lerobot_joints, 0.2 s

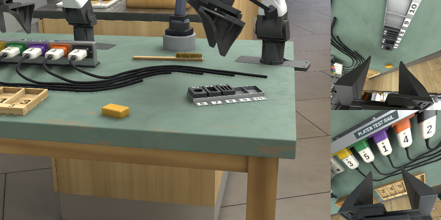R joints 0 23 77 78 88 0, 397 -293 121, 3 4 -100, 0 100 4, 75. L joints 4 5 100 58 70 -48, 395 250 118, 24 -36 -90, 81 58 -1, 75. Camera 1535 608 413, -86 -37 -35, -39 92 -2
{"right_j1.pos": 0.0, "right_j2.pos": 22.6, "right_j3.pos": 77.1, "right_j4.pos": 78.3, "right_j5.pos": 87.7, "right_j6.pos": 0.1, "right_grip.pos": 100, "left_j1.pos": 3.7, "left_j2.pos": 5.1, "left_j3.pos": 100.2, "left_j4.pos": 58.1, "left_j5.pos": 69.8, "left_j6.pos": -47.6, "left_grip.pos": 100}

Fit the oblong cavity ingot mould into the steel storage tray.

{"done": true}
